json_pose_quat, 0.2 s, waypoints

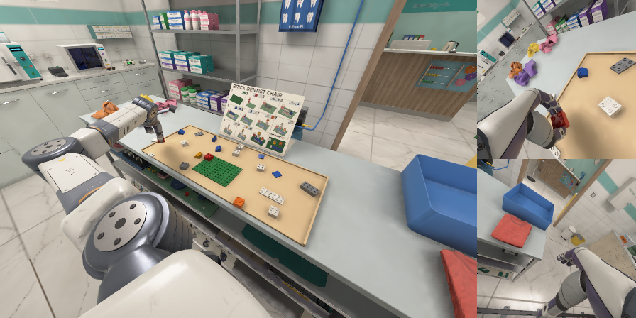R 351 -486 308, 0 0 -100, 100 0 0, 96, tips 15 -12 123, 21 106 124, 4 106 125, -13 107 122, -28 104 102. L 233 867 78, 0 0 -100, -18 -98 0, 25, tips 15 -27 124, 25 -67 125, 7 -68 125, -9 -41 57, -22 -41 51. Base. Head 52 39. Camera 103 67 516, 48 61 -63, 78 -62 0
{"right": {"position": [0.351, -0.486, 0.308], "rotation": [0.000, -0.707, -0.707, 0.000], "gripper": 0.096, "thumb": [0.015, -0.012, 0.123], "index": [0.021, 0.106, 0.124], "middle": [0.004, 0.106, 0.125], "ring": [-0.013, 0.107, 0.122], "little": [-0.028, 0.104, 0.102]}, "left": {"position": [0.233, 0.867, 0.078], "rotation": [0.001, -0.996, 0.092, 0.002], "gripper": 0.025, "thumb": [0.015, -0.027, 0.124], "index": [0.025, -0.067, 0.125], "middle": [0.007, -0.068, 0.125], "ring": [-0.009, -0.041, 0.057], "little": [-0.022, -0.041, 0.051]}, "base": [0.000, 0.000, 0.000], "head": [0.901, 0.682]}

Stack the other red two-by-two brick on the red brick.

{"left": {"position": [0.250, 0.839, 0.088], "rotation": [-0.001, -0.982, 0.189, 0.000], "gripper": 0.011, "thumb": [0.020, -0.060, 0.111], "index": [0.022, -0.048, 0.119], "middle": [0.006, -0.051, 0.118], "ring": [-0.010, -0.042, 0.056], "little": [-0.021, -0.041, 0.052]}}
